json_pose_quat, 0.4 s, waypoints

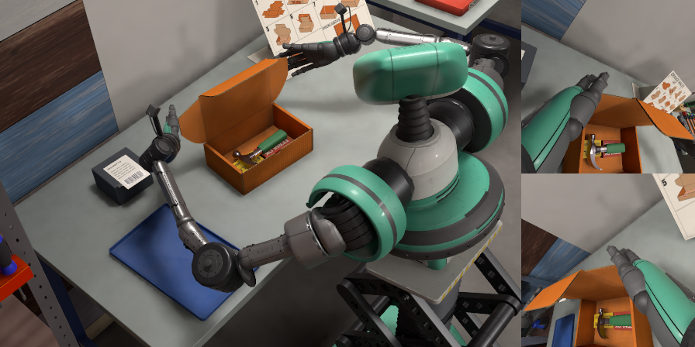R 579 -211 994, 8 98 -20, 92 -15 -37, 28, tips 56 104 75, 26 143 97, 4 150 106, -18 145 98, -40 123 85. L 626 102 992, -18 -96 -21, -92 9 38, 30, tips 56 -104 74, 26 -143 96, 4 -154 102, -18 -145 97, -40 -123 85. Base. Camera -451 954 2140, 51 -50 -70, -74 -67 -6
{"right": {"position": [0.579, -0.211, 0.994], "rotation": [0.510, -0.661, -0.405, -0.373], "gripper": 0.028, "thumb": [0.056, 0.104, 0.075], "index": [0.026, 0.143, 0.097], "middle": [0.004, 0.150, 0.106], "ring": [-0.018, 0.145, 0.098], "little": [-0.040, 0.123, 0.085]}, "left": {"position": [0.626, 0.102, 0.992], "rotation": [0.553, 0.604, -0.490, 0.299], "gripper": 0.030, "thumb": [0.056, -0.104, 0.074], "index": [0.026, -0.143, 0.096], "middle": [0.004, -0.154, 0.102], "ring": [-0.018, -0.145, 0.097], "little": [-0.040, -0.123, 0.085]}, "base": [0.000, 0.000, 0.000]}

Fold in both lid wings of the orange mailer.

{"right": {"position": [0.537, -0.195, 0.995], "rotation": [0.499, -0.672, -0.387, -0.387], "gripper": 0.027, "thumb": [0.054, 0.105, 0.075], "middle": [0.005, 0.154, 0.101]}, "left": {"position": [0.582, 0.100, 0.994], "rotation": [0.544, 0.617, -0.475, 0.314], "thumb": [0.056, -0.104, 0.075], "index": [0.027, -0.143, 0.097]}}
